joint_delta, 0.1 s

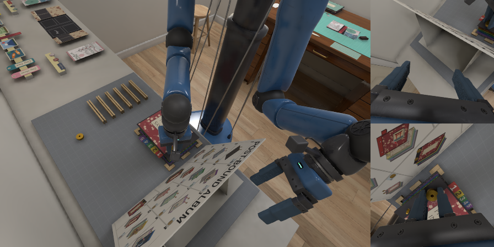R joints -47 32 68 0 -100 167, 451 180 87, 0 0 -100, 87 -50 0, 24. L joints 54 11 122 44 -111 87, 433 457 251, 63 -23 -74, -73 -51 -46, 94. Torso joints 717. Base. Camera 653 390 670, -43 -37 -82, -73 68 8

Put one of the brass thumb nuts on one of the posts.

R500500498500502500511 B500500500
